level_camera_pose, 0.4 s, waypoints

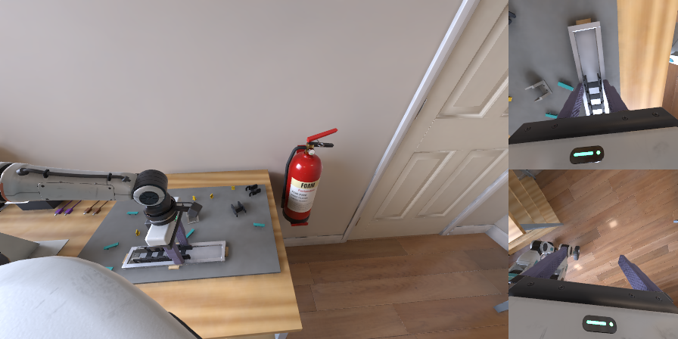R 463 265 -53, 0 100 0, 85 0 -52, 128. L -221 522 284, 0 100 0, 7 0 -100, 48. Base. Head 31 37. Camera 558, 0 60 80, 100 0 0
R616566237500600500585500448128 L445631321500600500507500400048 B500500500 E500500

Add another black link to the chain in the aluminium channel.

L446624322500600500507500400048 E497501
